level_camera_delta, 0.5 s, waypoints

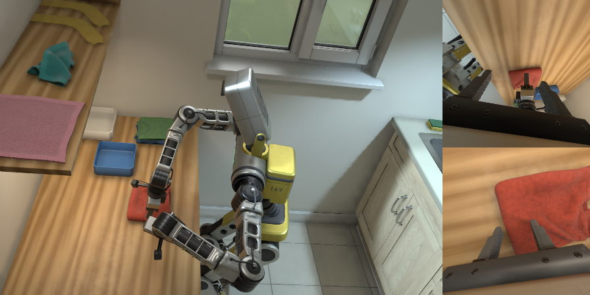R -98 1385 1209, -17 98 13, -5 -14 99, 53. L -38 1243 978, -7 86 50, -95 -21 22, 90. Base. Camera 2226, 9 64 76, 99 -14 0

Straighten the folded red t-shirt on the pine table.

R498543498 L500500500 B500500500
